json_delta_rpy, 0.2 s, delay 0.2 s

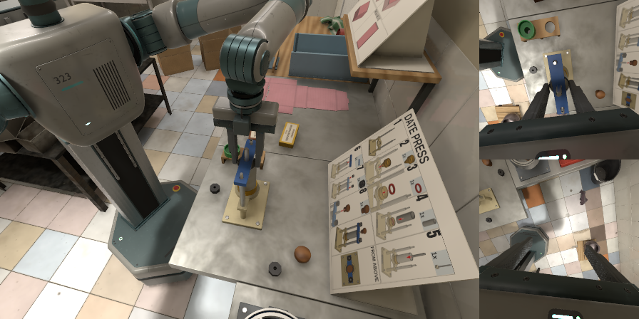R 468 -393 1242, 0 0 -100, 0 -100 0, 128. L 537 110 1027, 0 0 -100, 91 41 0, 48. Base. Camera 774 -206 1473, -42 51 -75, 80 61 -3

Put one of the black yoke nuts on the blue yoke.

{"left": {"position": {"x": 1.2, "y": -0.7, "z": 30.7}, "rotation": {"roll": 0.0, "pitch": 0.1, "yaw": 1.0}}}
